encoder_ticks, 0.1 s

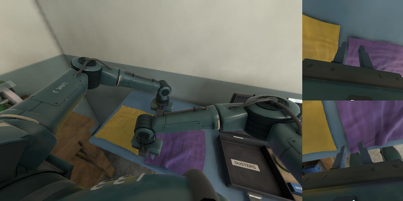R joints 85 -9 -109 95 83 -74 105, 294 111 36, 0 -3 -100, 2 -100 3, 32. L joints 90 24 -114 81 95 -66 57, 509 114 38, 0 -2 -100, 2 -100 2, 32. Torso joints 434. Base. Head 20 41. Camera 108 29 530, 71 26 -66, 35 -94 0
3014,1948,809,3132,2995,1205,3242,32,3076,2321,754,2975,3129,1300,2700,32,434,0,0,2048,2278,2517

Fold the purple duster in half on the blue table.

2991,1934,789,3113,2976,1217,3249,32,3054,2324,748,2970,3115,1324,2699,32,435,0,0,2048,2276,2517
